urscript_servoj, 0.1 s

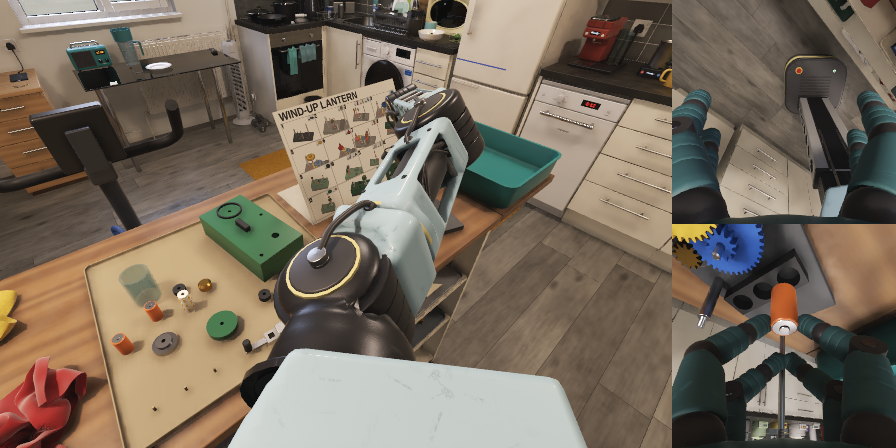R joints 67 118 -107 43 -80 81 -162, -99 -781 108, -43 4 -90, -7 -100 -1, 17, tips 19 -16 131, 19 17 131, -19 6 130, -19 -5 130. L joints 126 68 -94 129 -61 104 -26, 328 226 282, 0 0 -100, 0 -100 0, 112, tips 19 66 131, 19 -66 131, -19 -66 131, -19 66 131. Torso joints 736. Base. Head -83 41. Camera 60 -86 564, 9 -75 -66, -99 -12 0
servoj([1.1774, 2.0526, -1.8623, 0.7545, -1.3948, 1.4196, -2.8272]) # right
rq_move(217) # right
set_thumb([0.019, -0.016, 0.131]) # right
set_index([0.019, 0.017, 0.131]) # right
set_middle([-0.019, 0.006, 0.130]) # right
set_ring([-0.019, -0.005, 0.130]) # right
servoj([2.1906, 1.1871, -1.6450, 2.2480, -1.0671, 1.8067, -0.4562]) # left
rq_move(0) # left
set_thumb([0.019, 0.066, 0.131]) # left
set_index([0.019, -0.066, 0.131]) # left
set_middle([-0.019, -0.066, 0.131]) # left
set_ring([-0.019, 0.066, 0.131]) # left
set_torso([0.736])
set_base([0.000, 0.000, 0.0000])
set_head([-1.4493, 0.7184])

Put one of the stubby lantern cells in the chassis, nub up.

servoj([1.2112, 2.0408, -1.9227, 0.7522, -1.3910, 1.3749, -2.8301]) # right
rq_move(250) # right
set_thumb([0.019, -0.006, 0.127]) # right
set_index([0.019, 0.001, 0.124]) # right
set_middle([-0.019, -0.008, 0.123]) # right
set_ring([-0.019, 0.008, 0.123]) # right
servoj([2.1906, 1.1878, -1.6454, 2.2489, -1.0679, 1.8072, -0.4564]) # left
set_base([0.000, 0.000, -0.0001])
